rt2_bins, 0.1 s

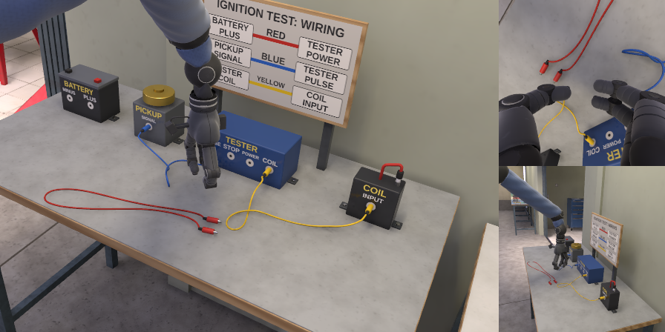R 255 -892 81, -7 -3 -100, 100 3 -7, 34, tips 0 -29 158, 15 27 160, -15 27 160. Base. Camera -716 -642 778, 78 -29 -55, -30 -95 8

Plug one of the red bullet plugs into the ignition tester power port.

0 121 129 122 126 130 111 198 128 128 128 128 128 128 128 128 128 128 128 128
